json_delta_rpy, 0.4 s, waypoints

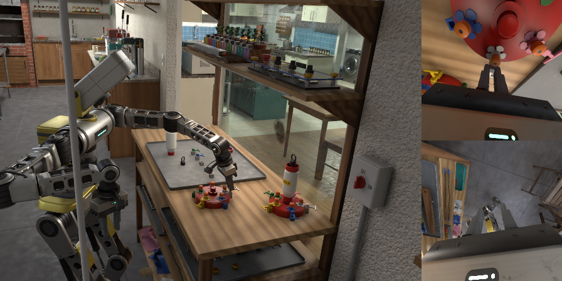R 297 -362 101, 0 0 -100, -50 -87 0, 37. L 644 121 55, 26 15 -95, -50 86 0, 11. Base. Camera 736 -1314 796, -12 93 -35, 99 15 5

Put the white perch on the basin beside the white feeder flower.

{"right": {"position": {"x": 0.0, "y": 0.1, "z": 0.0}}, "left": {"position": {"x": 0.0, "y": 0.4, "z": -10.4}, "grip": 0.00}}
